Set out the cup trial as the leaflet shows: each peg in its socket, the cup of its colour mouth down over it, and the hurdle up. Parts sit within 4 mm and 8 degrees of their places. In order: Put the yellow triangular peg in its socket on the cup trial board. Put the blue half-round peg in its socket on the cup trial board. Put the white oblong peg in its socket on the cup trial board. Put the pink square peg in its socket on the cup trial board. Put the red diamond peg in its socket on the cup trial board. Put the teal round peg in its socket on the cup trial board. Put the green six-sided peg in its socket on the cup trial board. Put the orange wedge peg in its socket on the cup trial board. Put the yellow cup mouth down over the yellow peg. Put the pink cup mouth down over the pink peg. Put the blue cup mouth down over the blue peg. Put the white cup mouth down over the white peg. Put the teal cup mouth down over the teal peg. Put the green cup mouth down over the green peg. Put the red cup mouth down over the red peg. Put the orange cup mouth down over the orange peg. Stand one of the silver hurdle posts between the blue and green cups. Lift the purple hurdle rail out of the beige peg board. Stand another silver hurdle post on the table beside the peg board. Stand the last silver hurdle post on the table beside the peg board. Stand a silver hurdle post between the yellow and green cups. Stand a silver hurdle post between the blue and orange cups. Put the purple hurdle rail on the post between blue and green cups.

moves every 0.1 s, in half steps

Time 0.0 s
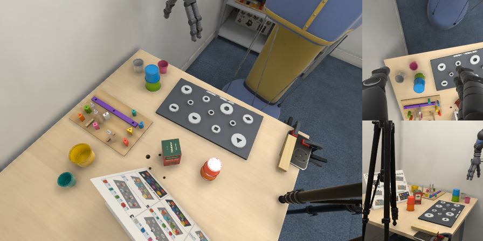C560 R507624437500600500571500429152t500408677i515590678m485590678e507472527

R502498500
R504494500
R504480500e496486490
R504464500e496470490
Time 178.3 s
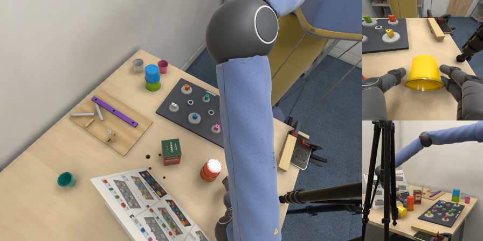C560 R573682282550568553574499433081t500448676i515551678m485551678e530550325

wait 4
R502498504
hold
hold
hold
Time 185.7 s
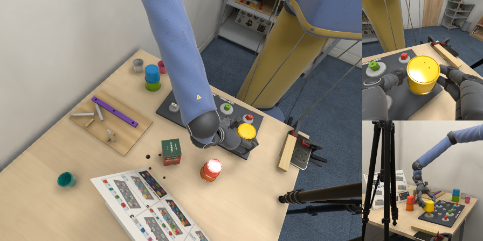C560 R573669333575557533544493411067t500455676i515544678m485544678e483543387

R502546506
R502526504
R502510504
hold
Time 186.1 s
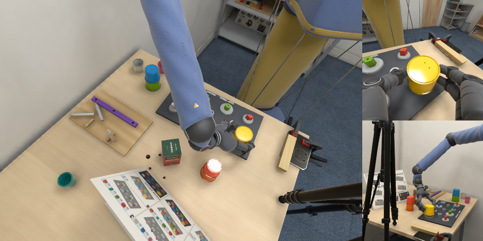C560 R573675333576557532544493410067t500455676i515544678m485544678e484546385

hold
R502498500
R502498500
hold
hold
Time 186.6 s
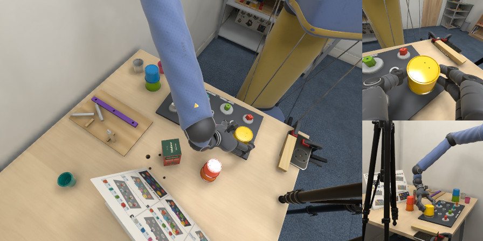C560 R573675333576557532543493410067t500455676i515544678m485544678e484546385

R502498504
R506502506
R506506506
R504506504
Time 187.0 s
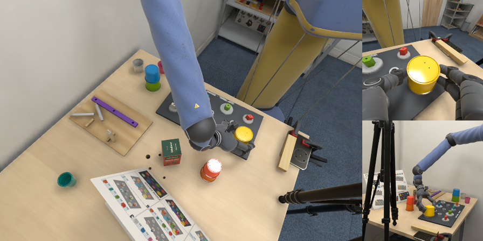C560 R574676334575557532544493410067t500455676i515544678m485544678e484547385

R502506502
R502508502
R502510502
R502496502
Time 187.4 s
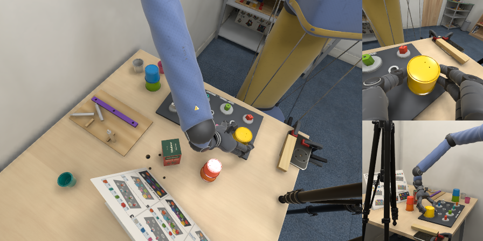C560 R574678334575557533544494410067t500455676i515544678m485544678e485548384

hold
hold
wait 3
R500496502
R498492502500500504500
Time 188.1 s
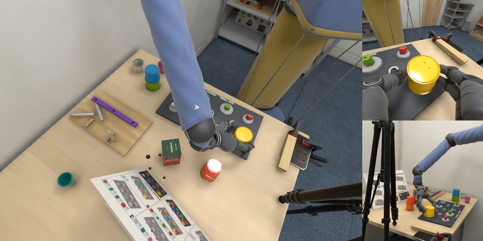C560 R574677334575557532543493410067t500455676i515544678m485544678e485548385

R498490502500500508500
R500496504500500508500
R502504504
R502508500
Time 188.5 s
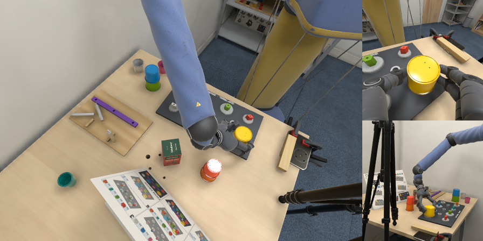C560 R573677334573560532544496410067t500455676i515544678m485544678e484547385

R502508500
R502508502
R502508504
R502508502
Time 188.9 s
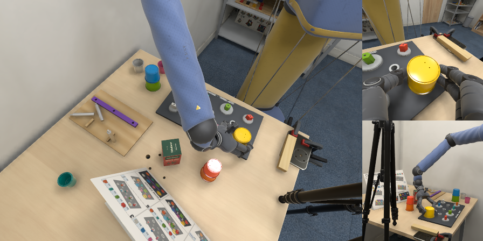C560 R573680334573560532544496410067t500455676i515544678m485544678e485548384

R502504502
R502496502
hold
hold
hold
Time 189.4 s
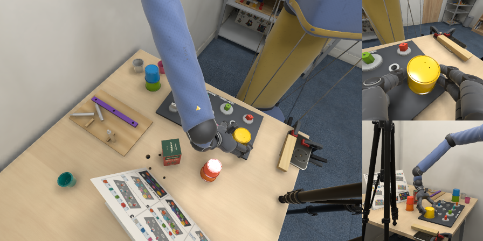C560 R573680334573560532544496410067t500455676i515544678m485544678e485548384

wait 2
Rt500508499i500493499
R502496500t500504500i500497500m500497500
Rt500499500i500501500m500501500
R502496502t500498500i500502500m500502500
Rt500497500i500503500m500503500
Rt500497500i500504500m500504500
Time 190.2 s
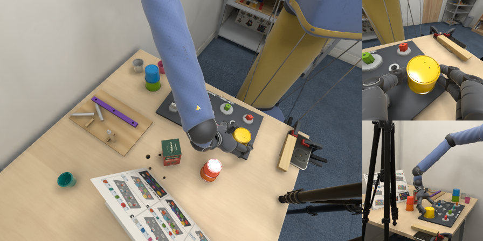C560 R573680334573560532544496410072t500452677i515547678m485547678e485548384

Rt500497500m500504500
hold
Rt500498500
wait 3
R502484502
